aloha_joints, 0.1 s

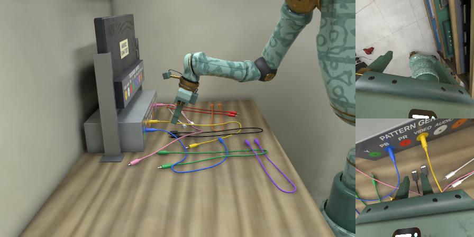R joints -14 28 37 107 54 -104 67, 287 -597 850, 20 -33 -92, -85 -53 1, 29. L joints 29 -13 13 98 55 -164 58, 461 242 885, 0 0 -100, 0 -100 0, 110. Torso joints 372. Base. Camera 1176 180 1230, -72 -62 -31, -64 77 -5
[0.503, -0.227, 0.219, 1.717, 0.960, -2.858, 1.015, 1.00, -0.247, 0.497, 0.644, 1.874, 0.950, -1.814, 1.176, 0.26, 0.372, 0.000, 0.000, 0.000]

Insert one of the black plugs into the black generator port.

[0.503, -0.226, 0.220, 1.717, 0.961, -2.858, 1.014, 1.00, -0.248, 0.484, 0.622, 1.844, 0.911, -1.757, 1.151, 0.26, 0.372, 0.000, 0.000, 0.000]
